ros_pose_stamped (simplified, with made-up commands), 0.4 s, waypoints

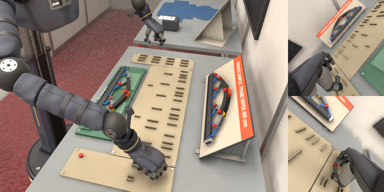R 676 -321 -1, 0 0 -100, 97 25 0, 2, tips 18 34 106, 19 58 107, 7 44 72, -10 40 63, -21 39 57. L 406 320 124, 0 0 -100, -100 9 0, 25, tips 16 -20 106, 16 -75 108, 7 -44 74, -10 -40 65, -21 -39 59. Camera 865 -791 658, -34 74 -58, 90 43 2
right_pose: {position: {x: 0.6763, y: -0.3207, z: -0.0013}, orientation: {x: 0.614, y: 0.789, z: 0.000, w: 0.000}}
right_gripper: {position: 0.0022}
right_thumb: {thumb_x: 0.0180, thumb_y: 0.0337, thumb_z: 0.1056}
right_index: {index_x: 0.0189, index_y: 0.0581, index_z: 0.1073}
right_middle: {middle_x: 0.0066, middle_y: 0.0438, middle_z: 0.0715}
right_ring: {ring_x: -0.0101, ring_y: 0.0404, ring_z: 0.0634}
right_little: {little_x: -0.0209, little_y: 0.0388, little_z: 0.0570}
left_pose: {position: {x: 0.4055, y: 0.3198, z: 0.1244}, orientation: {x: -0.673, y: 0.740, z: -0.001, w: 0.002}}
left_gripper: {position: 0.0247}
left_thumb: {thumb_x: 0.0162, thumb_y: -0.0195, thumb_z: 0.1065}
left_index: {index_x: 0.0163, index_y: -0.0746, index_z: 0.1077}
left_middle: {middle_x: 0.0066, middle_y: -0.0438, middle_z: 0.0738}
left_ring: {ring_x: -0.0098, ring_y: -0.0404, ring_z: 0.0655}
left_little: {little_x: -0.0215, little_y: -0.0390, little_z: 0.0592}

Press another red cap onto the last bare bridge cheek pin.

right_pose: {position: {x: 0.6764, y: -0.3204, z: 0.0051}, orientation: {x: 0.614, y: 0.789, z: 0.000, w: 0.000}}
right_gripper: {position: 0.0000}
right_thumb: {thumb_x: 0.0180, thumb_y: 0.0392, thumb_z: 0.1037}
right_index: {index_x: 0.0196, index_y: 0.0519, index_z: 0.1052}
right_middle: {middle_x: 0.0067, middle_y: 0.0439, middle_z: 0.0669}
right_ring: {ring_x: -0.0100, ring_y: 0.0405, ring_z: 0.0587}
right_little: {little_x: -0.0199, little_y: 0.0398, little_z: 0.0540}
left_pose: {position: {x: 0.4054, y: 0.3198, z: 0.1245}, orientation: {x: -0.673, y: 0.740, z: -0.001, w: 0.002}}
left_gripper: {position: 0.0253}
left_thumb: {thumb_x: 0.0170, thumb_y: -0.0194, thumb_z: 0.1063}
left_index: {index_x: 0.0169, index_y: -0.0741, index_z: 0.1074}
left_middle: {middle_x: 0.0066, middle_y: -0.0438, middle_z: 0.0737}
left_ring: {ring_x: -0.0099, ring_y: -0.0409, ring_z: 0.0651}
left_little: {little_x: -0.0210, little_y: -0.0392, little_z: 0.0587}
